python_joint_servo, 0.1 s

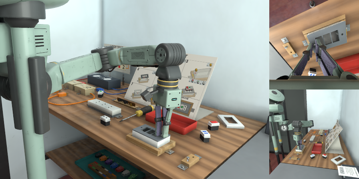R joints 6 96 77 118 79 98 99, 398 -382 60, 0 0 -100, 70 71 0, 8. Torso joints 584. Base. Camera -281 -521 384, 91 33 -27, 35 -94 4
arm.servo_j([0.109, 1.675, 1.351, 2.057, 1.372, 1.714, 1.728])
arm.gripper.move(0.008)
torso.move(0.584)
base.move(0.000, 0.000, 0.000)

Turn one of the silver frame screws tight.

arm.servo_j([0.117, 1.676, 1.354, 2.057, 1.372, 1.712, 2.231])
arm.gripper.move(0.005)
